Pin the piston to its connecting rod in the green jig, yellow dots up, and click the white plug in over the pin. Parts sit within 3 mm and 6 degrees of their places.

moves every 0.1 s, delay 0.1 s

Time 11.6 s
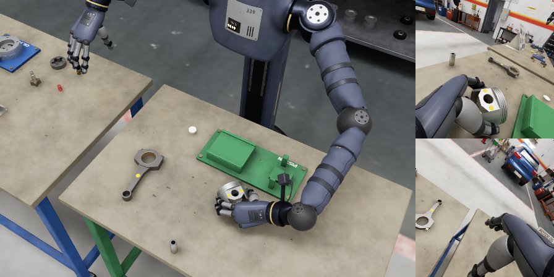C552 R422701482500600500446500416096t515488623i521606624m504606625r487607622l472604602e406693567 L519763404469558576593500538075t515499625i524409625m506409625r490457556l478459551e602723439

Lt499503500i500497500m500497500
Lt500503500i500496500m500496500
Lt500510499i500489500m500488500r501502503l500501504
Lt501508499i500491500r500501503l500501503
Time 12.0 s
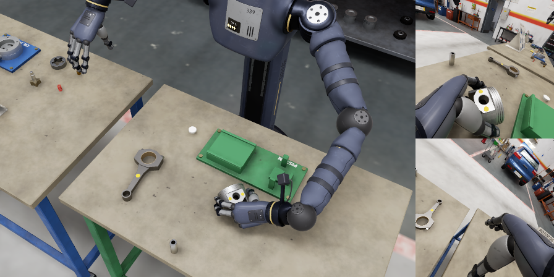C552 R422701482500600500446500416096t515488623i521606624m504606625r487607622l472604602e406693567 L519763405469557576593500538088t514505625i524402626m506403625r490458557l478459551e602723439

Li500494499r500502507l501502506
Lm501498500l501500503
Lr500500503l500500503
Lr500500502l500500502
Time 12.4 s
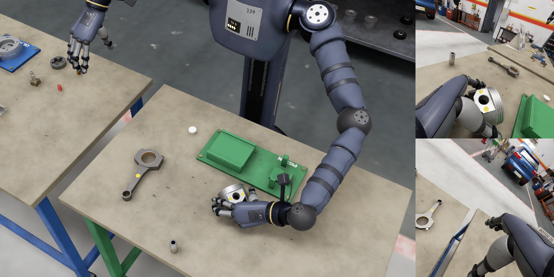C552 R422701482500600500446500416096t515488623i521606624m504606625r487607622l472604602e406693567 L519763405469557576593500538096t515510624i524399626m506396625r490460563l478460557e602723439

Lr500500502
hold
Lr500500502l501500501
L500499500
L500493500
L501485500l500500501e504491498
L501478500e507486498
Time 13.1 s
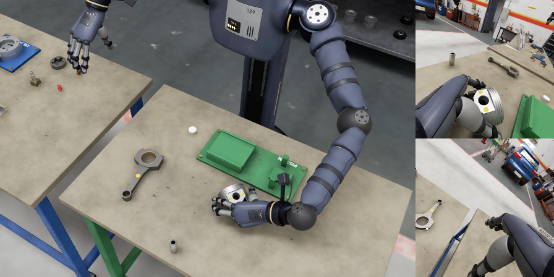C552 R422701482500600500446500416096t515488623i521606624m504606625r487607622l472604602e406693567 L519762405469557576593500538096t515510624i524399626m507396625r490460566l479461559e602722439

L500474500
L500471500
L500471500500499499500t500493501i500501500m500504500
L500477501498495498500t500487501i500509500m500512500
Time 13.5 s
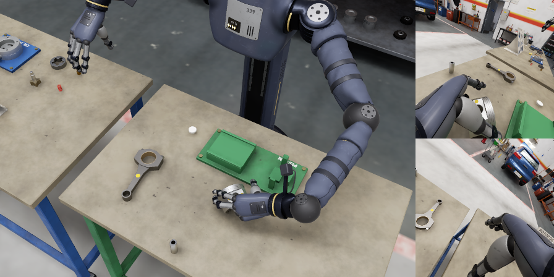C552 R422702482500600500446500416096t515488623i521606624m504606625r487607622l472604602e406693567 L520751404469558576593500538096t515510624i524399626m507396625r490460566l479461560e605717438

L501483501496491496500m500512500
L502491501494487494500t500497500m500505500
L502497501492483492500t500498500i500499499m500504500
L502499502491479489500t499500500i500497500m500501500
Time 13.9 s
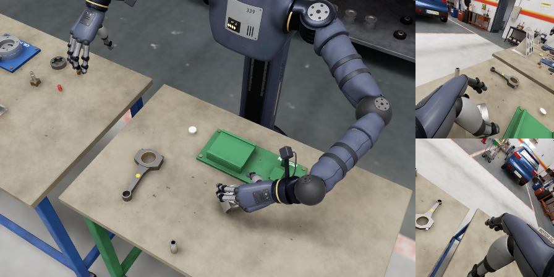C552 R422701482500600500446500416096t515488623i521606624m504606625r487607622l472604602e406693567 L520744404464564568587497550075t515498625i524408626m507407625r490460566l479461560e614712440

L501499502491477487500t500492500i500501500m500504500r500500499l500500499
L500499502492476486500t500499500m500501500r500501500l501500500
L500500502493475485500
L500500502494474484500t500497500i500499500m500502500r501500500
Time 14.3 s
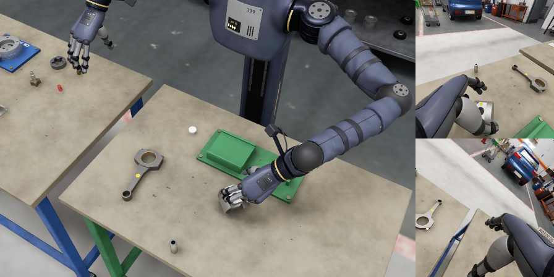C552 R422701482500600500446500416096t515488623i521606624m504606625r487607622l472604602e406693567 L520744404458579544564491577070t515494625i524408626m507410625r490460566l479461559e624703443

L500500500496473483500t500487499i500504500m500507499r500499498l500500498
L499500499498473482500t500499500i500499500m500501500r500499500l500501500e478487487
L498500499500474482500t500506499i500501499m500497500
L498500498501475482500t500509500r500500501l500500501
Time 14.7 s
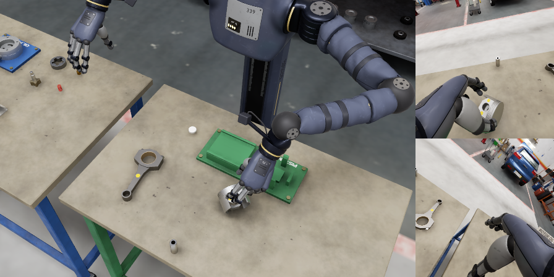C552 R422701482500600500446500416096t515488623i521606624m504606625r487607622l472604602e406693567 L520745404467591523526485595060t515488624i524410626m507414625r490459565l479461559e620697441

L499501498503475483500m500498500
L499501498505477485500
L499501499505481487500
L500501500505485489500
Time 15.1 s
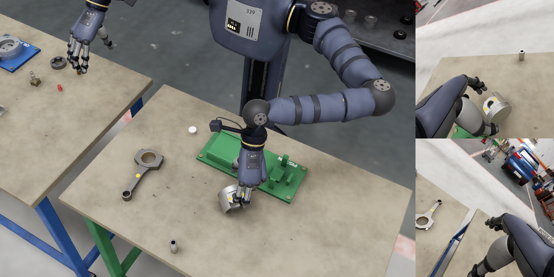C552 R422701482500600500446500416096t515488623i521606624m504606625r487607622l472604602e406693567 L520745403484597517481480596072t515497624i524410625m507410625r490459566l479461560e602694434

L500501500504488492500
L500501500503492494500
L500500499501495496500
hold
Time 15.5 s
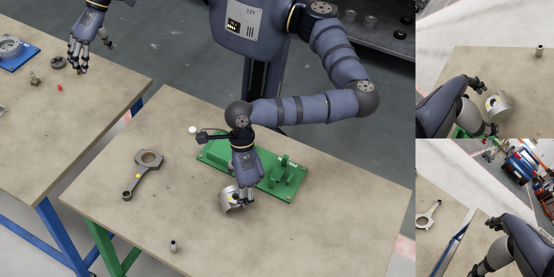C552 R422701482500600500446500416096t515488623i521606624m504606625r487607622l472604602e406693567 L521745403491598520465478591072t515497624i524410625m507410625r490459566l479461560e596693433

hold
L500500501501500500500
hold
L500500500500500500500
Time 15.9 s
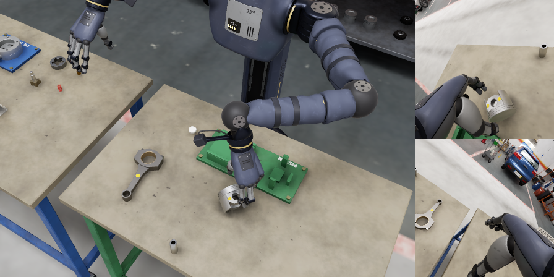C552 R422701482500600500446500416096t515488623i521606624m504606625r487607622l472604602e406693567 L521745403492598520462478590072t515497624i524410625m507410625r490459566l479461560e594693433

L500501500
L500505501500501501500
L500509501500502501500
L500514500500502501500
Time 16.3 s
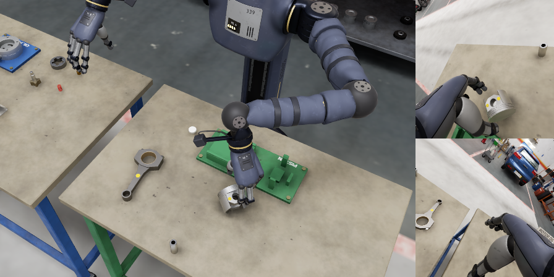C552 R422701482500600500446500416096t515488623i521606624m504606625r487607622l472604602e406693567 L520746403492598521463478590072t515497624i524410625m507410625r490459566l479461560e595693433

L499517500500502501500
L500518500
L500518500e500503500
L500514500e499502500
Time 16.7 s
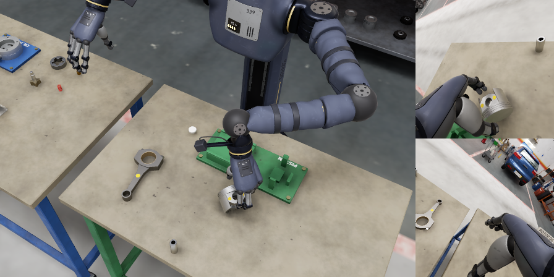C552 R422701482500600500446500416096t515488623i521606624m504606625r487607622l472604602e406693567 L520753403491597521466477591072t515497624i524410625m507410625r490459566l479461560e595697433

L500509501
L500505501
hold
L500500500
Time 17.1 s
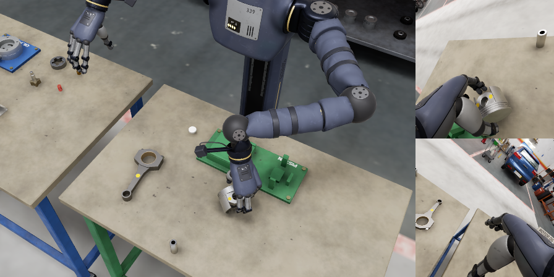C552 R422702482500600500446500416096t515488623i521606624m504606625r487607622l472604602e406693567 L520758403491597521466477591072t515497624i524410625m507410625r490459566l479461560e595698433

Lt500496500i500506500m500504500
Lt500495500i500507500m500505500
Lt500495500i500506500m500505500
Lt500496500i500506500m500505500
Lt500496500i500506500m500505500
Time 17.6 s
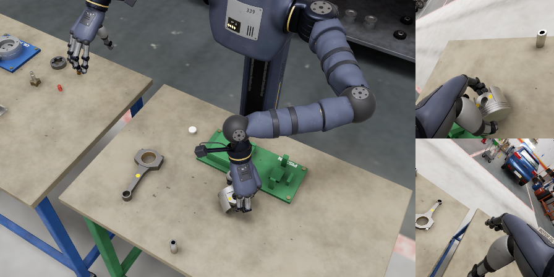C552 R422701482500600500446500416096t515488623i521606624m504606625r487607622l472604602e406693567 L520758403491597521466477591062t515493624i523416625m506414625r490459566l479461560e595698433

Lt500496500m500505500
Lt500496500i500505500m500505500
Lt500496500i500499500m500505500
Lt500496500i500499500m500505500
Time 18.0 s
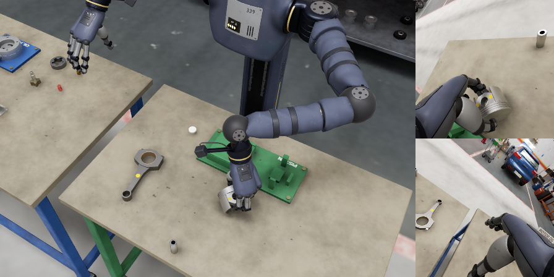C552 R422701482500600500446500416096t515488623i521606624m504606625r487607622l472604602e406693567 L520758403491597521466477591052t515488624i524421625m506420625r490459566l479461560e595698433

Lt500496500m500502500
Lt500499500m500501500
Lt501486498i500507500m500508498r500500499l500500499
Lt502471493i499515498m499515495r500500497l500500497
Lt503461488i498520496m499521493l501500497
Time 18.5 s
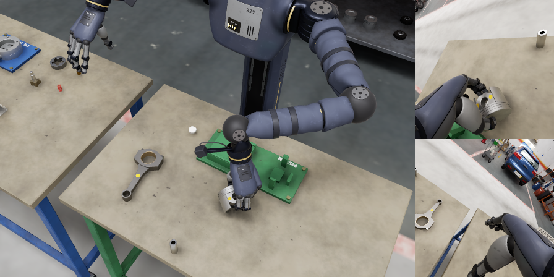C552 R422701482500600500446500416096t515488623i521606624m504606625r487607622l472604602e406693567 L520758403491597521466477591048t515485624i524421625m507422626r490459566l479461559e595698433

Lr500500497
Lt503461487i498521495m499522493r500500497l501499498
Ll500500498
Lr500500497l500500498
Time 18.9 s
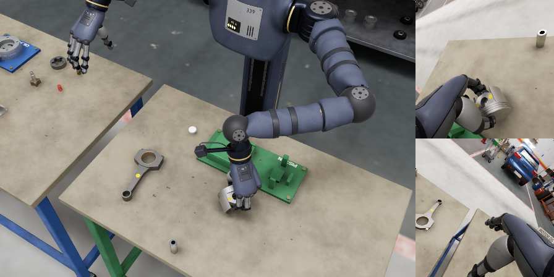C552 R422701482500600500446500416096t515488623i521606624m504606625r487607622l472604602e406693567 L520758403491597521466477591045t515483624i523423625m506423625r490460562l479461556e595698433

Lm500522493r500500497l500500498
L500499500
L501493500500501500500r500499497l500499498
L501487501499502500500
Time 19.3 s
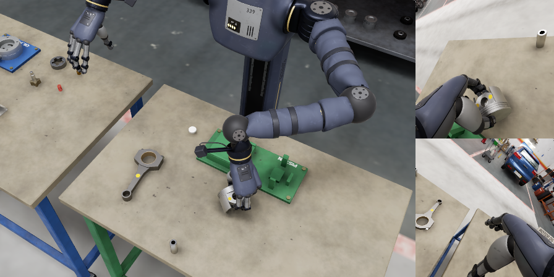C552 R422701482500600500446500416096t515488623i521606624m504606625r487607622l472604602e406693567 L520758403491597521466477591044t515483624i523423625m506423625r490460559l479460553e595698433

L503486502499506501500
L506487504499512500500r499499499l500499499
L508488506499516500500
L509488507498519500500
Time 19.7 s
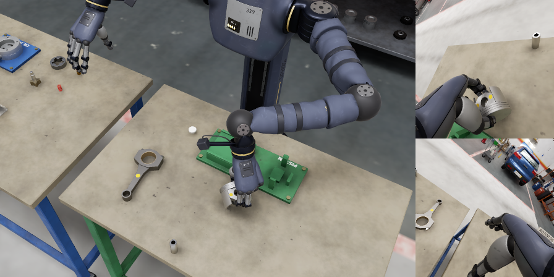C552 R422702482500600500446500416096t515488623i521606624m504606625r487607622l472604602e406693567 L522753404494598520478479595045t515483624i523423625m506423625r490458557l478459552e601695434

L510487508498523500500r500499499l500499499
L511486509498525500500
L512486509498525501500e528493510
L512487509498525501500
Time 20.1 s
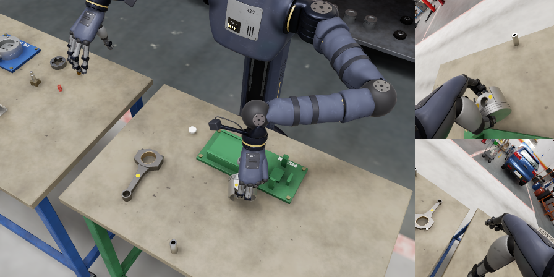C552 R422702482500600500446500416096t515488623i521606624m504606625r487607622l472604602e406693567 L526748407500598519508482598045t515483624i523423625m506423625r490457556l478458551e609694436

L512487509498525501500
L512487510498525501500
L512486510498525501500
L512487509498526501500
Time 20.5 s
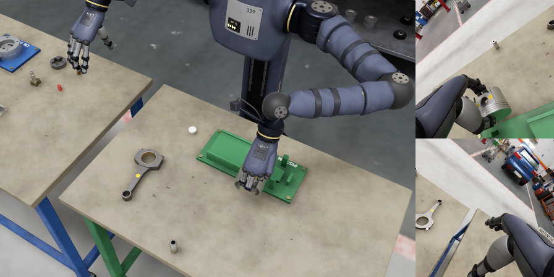C552 R422702482500600500446500416096t515488623i521606624m504606625r487607622l472604602e406693567 L532743411505599514545485588045t515483624i523423625m506423625r490457556l478458551e621693441

L513489509498526502500
L513491509499525502500
L512493509499525502500
L512495509499525502500
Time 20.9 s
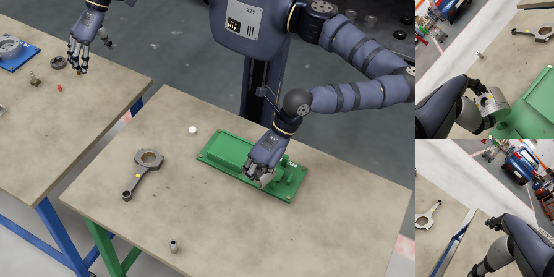C552 R422701482500600500446500416096t515488623i521606624m504606625r487607622l472604602e406693567 L538739415507599508576489564045t515483624i523423625m506423625r490457556l478458551e631693447

L512497510499525502500
L513499509499526502500
L513499509499526502500
L513500509500526502500
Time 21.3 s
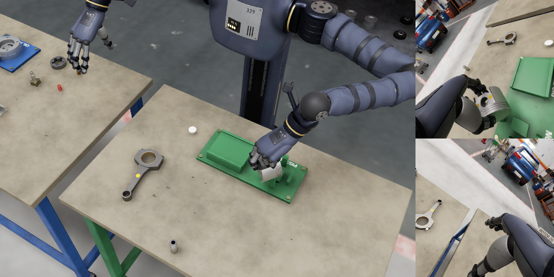C552 R422701482500600500446500416096t515488623i521606624m504606625r487607622l472604602e406693567 L543738419506600504595493530044t515483624i523423625m506423625r490457556l478458551e637694452

L512501509500526502500
L512501509500525502500
Re501500500 L513502509500525502500e502498502
L513502508500525502500
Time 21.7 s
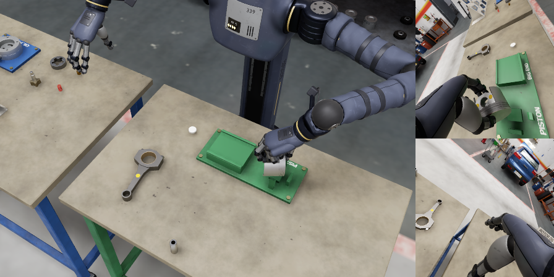C552 R422701482500600500446500416096t515488623i521606624m504606625r487607622l472604602e406693567 L549739422504600501600496491044t515483624i523423625m506423625r490457556l478458551e640695454

L511502507500522502500
L509503507501519501500
L507505505500516501500
L505509504500512501500
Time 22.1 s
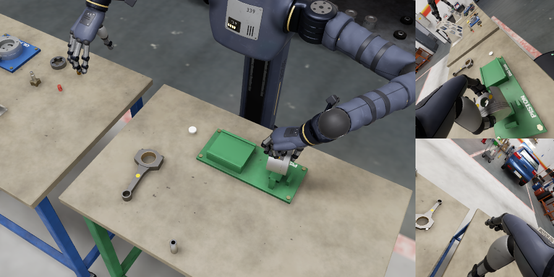C552 R422701482500600500446500416096t515488623i521606624m504606625r487607622l472604602e406693567 L554740425501600501591499458044t515483624i523423625m506423625r490457556l478458551e640695454

L503511503500506500500
L501511502
L500506501
hold
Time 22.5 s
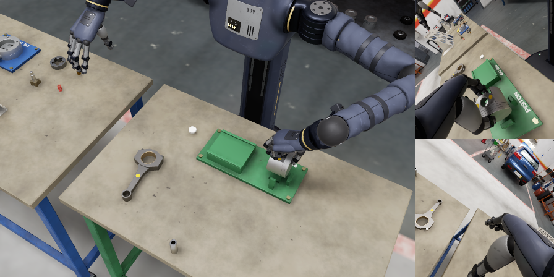C552 R422701482500600500446500416096t515488623i521606624m504606625r487607622l472604602e406693567 L555745427500600501585500448044t515483624i523423625m506423625r490457556l478458551e639696454

hold
hold
hold
L500501500
L499504500
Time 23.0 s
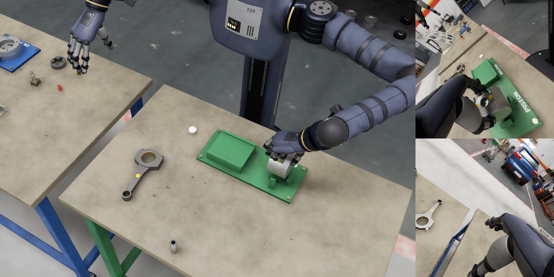C552 R422701482500600500446500416096t515488623i521606624m504606625r487607622l472604602e406693567 L555746427500600501586500448044t515483624i523423625m506423625r490457556l478458551e639696454

L499506501
L500507501499501499500
L502506499
L503504498
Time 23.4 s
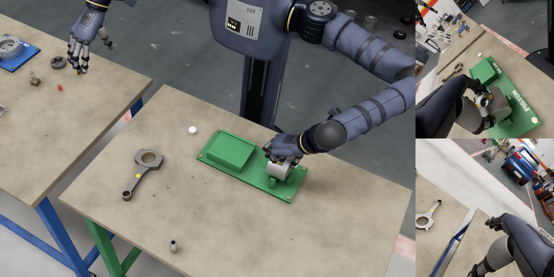C552 R422701482500600500446500416096t515488623i521606624m504606625r487607622l472604602e406693567 L555749426501600500585499447044t515483624i523423625m506423625r490457556l478458551e639697453

L503505499
L501506500
L500506500
L500505500
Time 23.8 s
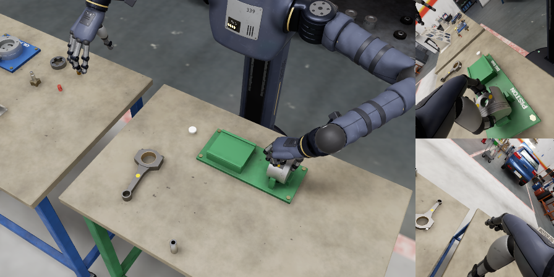C552 R422701482500600500446500416096t515488623i521606624m504606625r487607622l472604602e406693567 L556752426501600500585499448044t515483624i523423625m506423625r490457556l478458551e639698454

L500503501
L500500501
hold
hold
L500500500t501479496i499510499m500511498
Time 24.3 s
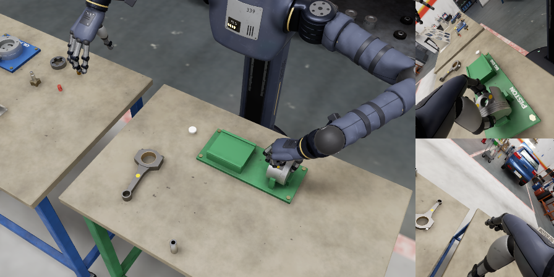C552 R422702482500600500446500416096t515488623i521606624m504606625r487607622l472604602e406693567 L555754426501600500585499448045t515483624i523423625m506423625r490457556l478458551e639698453

Lt501500500i500501500m500501500
Lt500502500i500499500m500499500
Lt500502500i500497500m500498500
Lt500503500i500496500m500496500
Lt500508500i500492500m500492500r500501502l500501501
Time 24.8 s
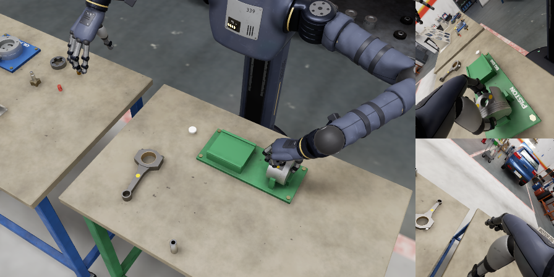C552 R422702482500600500446500416096t515488623i521606624m504606625r487607622l472604602e406693567 L555754426501600500585499448050t515486625i523420625m506421626r490457556l478458551e639698453

Lt500510499i500491500m500490499r500503503l501503503
Lt500506500i500495500m500494500r500502506l500502504
Lt500502500m500498500r500501504l501501506
Lr500500503l501501505
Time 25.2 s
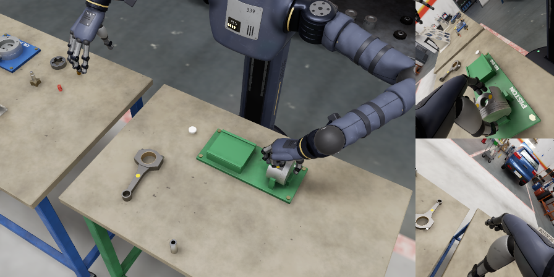C552 R422701482500600500446500416096t515488623i521606624m504606625r487607622l472604602e406693567 L556754426501600500585499448068t515495624i523412625m506412625r490460560l478460554e639698453

Lt500499500m500501500r500500502
Lr500500502l500500502
Lr500500502
Lr500500502l500500501
Lr500500502
Lr500500502
Ri501500500r500492501l500499501
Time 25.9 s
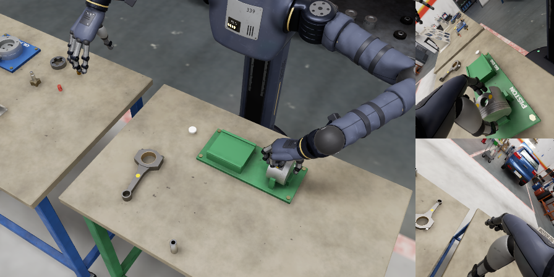C552 R422701482500600500446500416096t515488623i521606624m504606625r487607622l472604602e406693567 L556754426501600500585499448066t515494624i523412625m506413626r490460565l479461559e639698453

Ri502500500m501500500r500462496l502480507
Ri502500500m502500500r502437471l505448498
Rm502500500r502447450l507438471
Rr502474452l505459452
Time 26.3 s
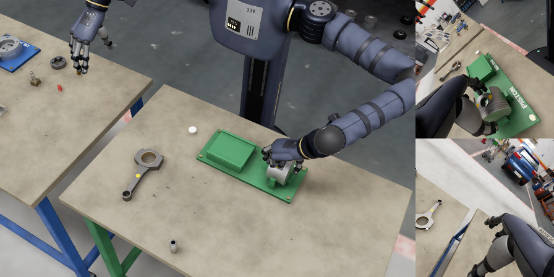C552 R422701482500600500446500416096t515488623i523605624m505606625r488553606l475565607e406693567 L556754426501600500585499448066t515494624i523412625m506413626r490460566l479461559e639698453

Rr501496473l502486462
Rl500500483
hold
R502503498500501500500t500505501i501493501m500495500r500500499l501501498 L500496500
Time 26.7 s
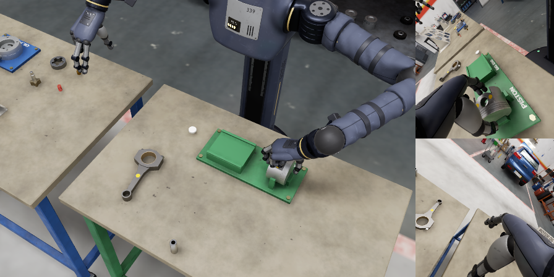C552 R422701482500600500446500416096t515488623i523606624m506606625r490540567l478538562e406693567 L556754426501600500585499448066t515494624i523412625m506413626r490460566l479461559e639698453

R505507494500504500500r500500499 L500490500
R509514489500507500500t500504501m500495500 L500482500500499500500
R513522483500511500500t500503501i500499500m500499500l500500499 L501476499
R517529477501514500500t500508502i499497501m500497501r500500499l500500499 L503472495500496500500
